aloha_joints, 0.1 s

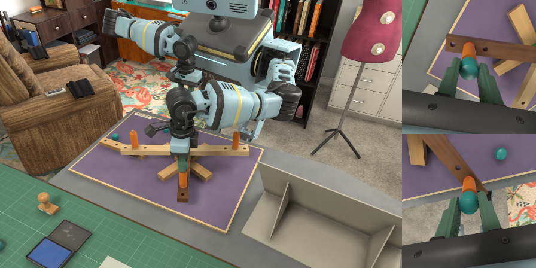R joints 139 12 -92 116 -68 83 90, 330 15 178, 0 0 -100, 21 -98 0, 27. L joints 125 31 -87 68 95 -100 -20, 617 235 178, 0 0 -100, -84 -54 0, 26. Torso joints 410. Base. Camera 1098 658 798, -63 -47 -62, -60 80 1
[2.188, 0.540, -1.524, 1.189, 1.654, -1.738, -0.341, 0.24, 2.433, 0.204, -1.600, 2.021, -1.193, 1.453, 1.574, 0.24, 0.410, 0.000, 0.000, 0.000]

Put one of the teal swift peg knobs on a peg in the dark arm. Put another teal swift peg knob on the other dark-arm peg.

[2.176, 0.544, -1.524, 1.198, 1.647, -1.728, -0.338, 0.00, 2.423, 0.202, -1.611, 2.028, -1.209, 1.442, 1.579, 0.01, 0.410, 0.000, 0.000, 0.000]
